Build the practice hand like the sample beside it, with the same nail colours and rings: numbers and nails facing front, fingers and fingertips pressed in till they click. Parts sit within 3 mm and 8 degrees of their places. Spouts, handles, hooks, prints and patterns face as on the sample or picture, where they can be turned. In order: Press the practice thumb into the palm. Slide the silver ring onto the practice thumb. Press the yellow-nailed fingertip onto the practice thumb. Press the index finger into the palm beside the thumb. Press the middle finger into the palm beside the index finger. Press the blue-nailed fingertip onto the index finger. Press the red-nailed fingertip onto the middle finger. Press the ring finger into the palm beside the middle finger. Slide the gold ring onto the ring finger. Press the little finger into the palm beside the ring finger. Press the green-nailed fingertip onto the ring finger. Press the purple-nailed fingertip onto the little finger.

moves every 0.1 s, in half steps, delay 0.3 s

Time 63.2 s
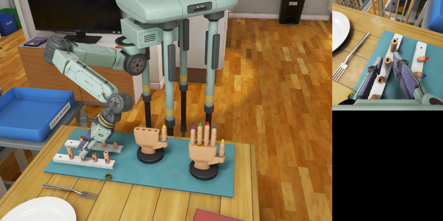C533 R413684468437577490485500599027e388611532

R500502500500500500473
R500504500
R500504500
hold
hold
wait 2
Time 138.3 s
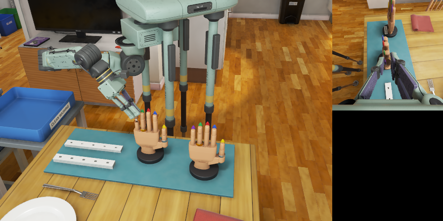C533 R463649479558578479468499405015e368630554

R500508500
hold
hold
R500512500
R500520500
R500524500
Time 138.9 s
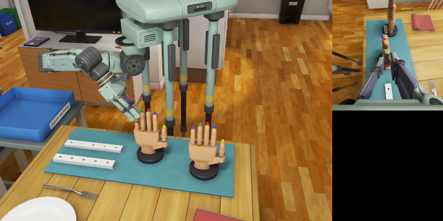C533 R463651479559578479468499405015e368632554

R500522500
hold
hold
hold
R502512499
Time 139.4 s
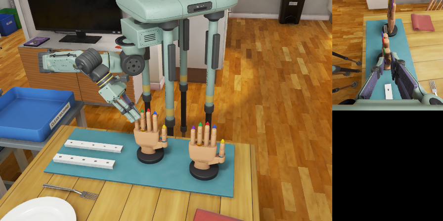C533 R463652479559577478467498405015e367633555

R502502499503500503510
R502500499
hold
R500496500
hold
hold
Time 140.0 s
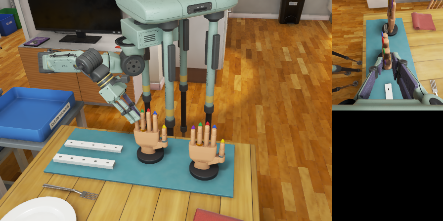C533 R463653479558578479467499405026e368632554

hold
R494490502
R489476506500500500540e499484511
R482456515500500500540
R479446526500500500540
R483450548500500500537
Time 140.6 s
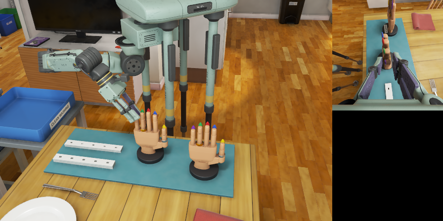C533 R463651479558578479467499405026e368632554

R492462564
R499476558
R500488538
R502498518
R500500506
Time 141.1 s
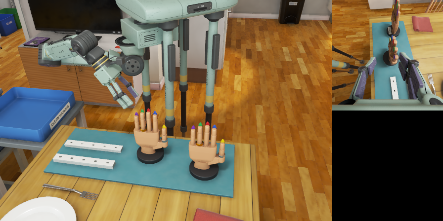C533 R459639490558578478467498406063e366628562

R501500502
hold
hold
hold
hold
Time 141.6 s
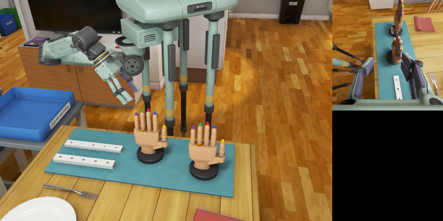C533 R459639494558579479467499405070e366628565

hold
hold
hold
hold
hold
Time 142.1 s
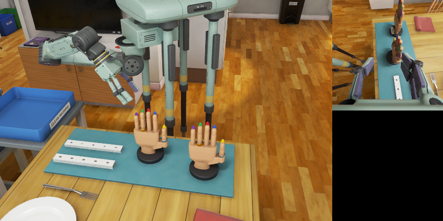C533 R459639494558579479467499405070e366628565

done
